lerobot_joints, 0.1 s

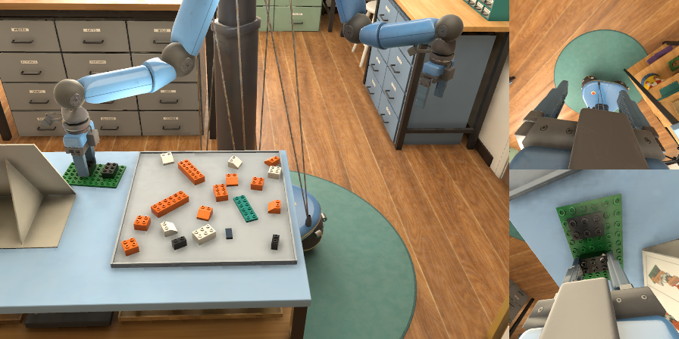R joints 92 21 74 0 -96 -136, 61 -701 888, 0 0 -100, 69 -73 0, 46. L joints 0 21 92 0 -113 0, 551 217 983, 0 0 -100, 0 -100 0, 94. Torso joints 771. Base. Camera 1158 -1092 1698, -58 55 -60, 67 74 2
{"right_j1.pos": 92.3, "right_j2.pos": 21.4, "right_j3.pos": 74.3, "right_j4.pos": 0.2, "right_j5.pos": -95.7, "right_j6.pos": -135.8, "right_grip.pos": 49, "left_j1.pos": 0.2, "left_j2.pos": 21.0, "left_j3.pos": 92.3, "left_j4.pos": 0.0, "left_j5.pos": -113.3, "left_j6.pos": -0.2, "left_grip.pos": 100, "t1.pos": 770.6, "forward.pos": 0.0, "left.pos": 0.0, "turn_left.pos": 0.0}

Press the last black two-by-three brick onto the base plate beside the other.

{"right_j1.pos": 92.3, "right_j2.pos": 21.8, "right_j3.pos": 71.6, "right_j4.pos": 0.2, "right_j5.pos": -93.5, "right_j6.pos": -135.7, "right_grip.pos": 39, "left_j1.pos": -0.2, "left_j2.pos": 21.1, "left_j3.pos": 92.3, "left_j4.pos": -0.2, "left_j5.pos": -113.4, "left_j6.pos": 0.1, "left_grip.pos": 100, "t1.pos": 770.3, "forward.pos": 0.0, "left.pos": 0.1, "turn_left.pos": 0.0}
